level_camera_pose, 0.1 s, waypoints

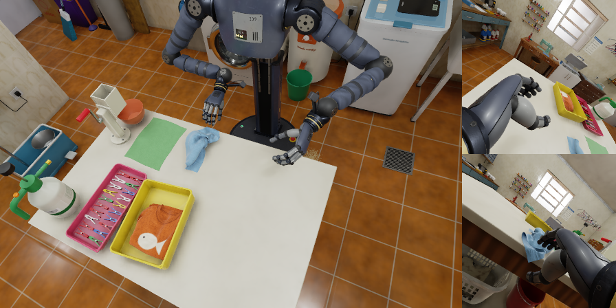R -193 982 811, -20 80 -57, -27 -61 -75, 70, tips 15 5 124, 21 90 125, 4 89 125, -12 90 121, -27 92 108. L 55 778 498, -94 34 -7, -7 0 100, 58, tips 15 -10 124, 21 -83 125, 4 -83 125, -13 -83 122, -27 -86 109. Base. Camera 1879, -10 84 53, 99 12 0
R452745453480580443473439425070t500500500i500500500m500500500r500500500l500500500 L514695375406534493493500600058t500500500i500500500m500500500r500500500l500500500 B500500500

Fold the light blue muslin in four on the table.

R452746453478570433478429433071 L514694375406534493493500600058t500501500l499500500
